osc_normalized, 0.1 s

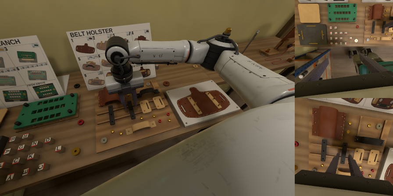R 433 -84 56, -1 -1 -100, -14 -99 1, 36. L 300 309 314, 0 0 -100, 0 -100 0, 128. Base. Head -25 52. Camera 138 -32 473, 56 -26 -79, -43 -90 0

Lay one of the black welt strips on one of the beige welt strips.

[0.000, -0.001, -0.006, 0.000, 0.000, 0.000, 0.44, 0.000, 0.000, 0.000, 0.000, 0.000, 0.000, -1.00, 0.000, 0.000, 0.000, 0.000, 0.000]
